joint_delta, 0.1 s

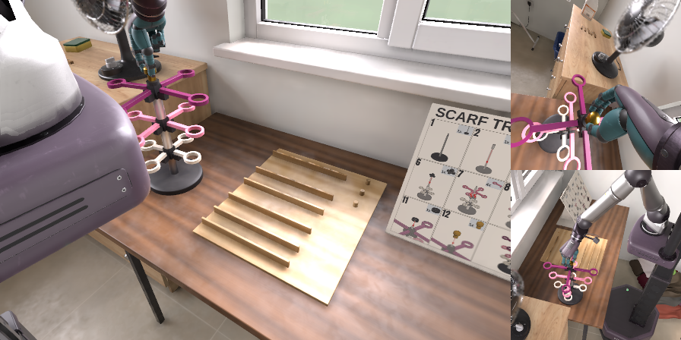R joints -59 39 -25 114 -82 -35 59, 375 350 322, -1 0 -100, 25 97 0, 21, tips 16 27 124, 24 61 125, 6 63 126, -10 43 56, -22 41 51. Torso joints 892. Base. Camera 51 -325 563, 55 57 -61, 70 -71 -3

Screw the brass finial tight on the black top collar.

R372486456551818686522485t501514496i499495498m500495498r500499500l501499501 B500500500
